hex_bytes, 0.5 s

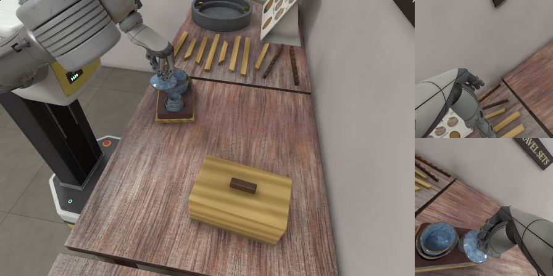R -120 455 645, 2 100 -2, 91 -3 -41, 5, tips 17 40 134, 26 60 135, 6 61 135, -11 47 60. L 139 302 896, 3 100 0, -98 3 22, 104, tips 9 10 133, 25 -112 135, 6 -113 135, -11 -113 131. Camera 608, 2 76 65, 100 -3 0

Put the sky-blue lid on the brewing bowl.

C047358ED8107FC867FFF8008008008008008008008008008008008007FC7FF802800800800000800800800800800800800800800800800800
